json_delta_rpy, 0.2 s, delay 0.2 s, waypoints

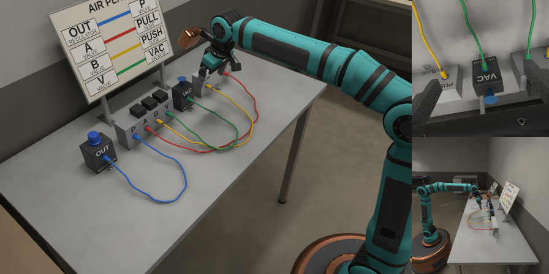R 787 -31 1048, 30 0 -95, -1 100 0, 110. Camera 174 725 1697, 47 -55 -69, -77 -64 -1

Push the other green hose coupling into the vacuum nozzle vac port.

{"arm": {"position": {"x": -46.6, "y": 0.0, "z": 41.0}, "rotation": {"roll": 0.1, "pitch": -0.4, "yaw": -0.5}}}
